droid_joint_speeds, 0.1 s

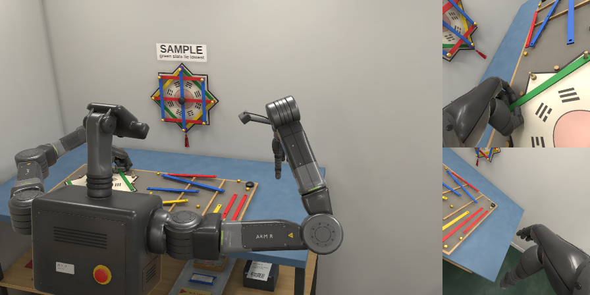R joints 104 81 -29 112 -86 115 -150, 365 -413 277, 0 0 -100, 100 0 0, 96, tips 15 -12 123, 21 106 124, 4 106 125, -13 107 122, -28 104 102. L joints 103 39 -87 48 113 -63 -45, 706 299 8, 0 0 -100, -67 74 0, 2, tips 18 -33 106, 18 -58 108, 6 -44 65, -10 -41 59, -22 -41 53. Torso joints 139. Base. Camera -836 -599 853, 88 27 -39, 28 -96 -3

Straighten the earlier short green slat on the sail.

[0.00, 0.00, 0.00, 0.00, 0.00, 0.00, 0.00, 0.00, 0.000, 0.000, 0.000, 0.000, 0.000, 0.000, 0.000, 0.000, 0.000, 0.000, 0.000, 0.000, 0.000, 0.000, 0.000, 0.04, 0.09, -0.02, 0.19, -0.09, 0.10, 0.08, 1.00, 0.000, 0.000, 0.000, 0.000, 0.000, 0.000, 0.000, 0.000, 0.000, 0.000, 0.000, 0.000, 0.000, 0.000, 0.000, 0.000, 0.000, 0.000, 0.00]
